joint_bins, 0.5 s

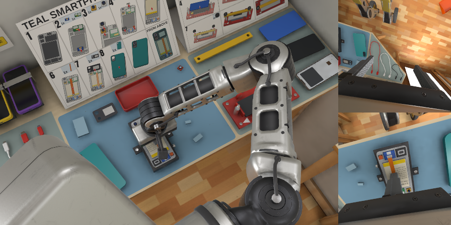R joints 85 45 -114 115 -106 67 -102, 361 -174 38, 0 0 -100, 7 100 0, 0. L joints -20 126 33 129 -58 76 -129, 317 248 288, 0 0 -100, 0 100 0, 110. Torso joints 436. Base. Camera 72 -38 981, 33 -21 -92, -54 -84 0

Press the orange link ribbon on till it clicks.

144 122 129 124 147 134 123 93 130 127 128 128 129 130 128 255 126 128 128 128
